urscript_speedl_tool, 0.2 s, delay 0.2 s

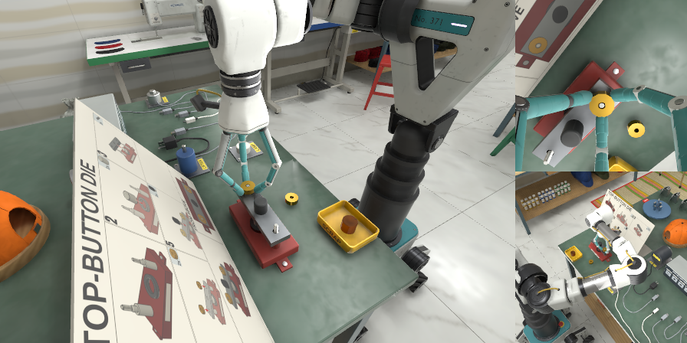R -27 363 377, 0 100 0, 77 0 63, 24, tips 0 -18 199, 18 8 199, -15 10 199. Base. Camera 444, -1 65 76, 100 2 0

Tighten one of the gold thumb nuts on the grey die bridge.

speedl(in_tool([0.001, -0.001, 0.003, 0.01, 0.00, 2.23]), a=5)
rq_move(242)
set_thumb([0.000, 0.000, 0.000])
set_index([0.000, 0.000, 0.000])
set_middle([0.000, 0.000, 0.000])
set_base([0.000, 0.000, 0.00])
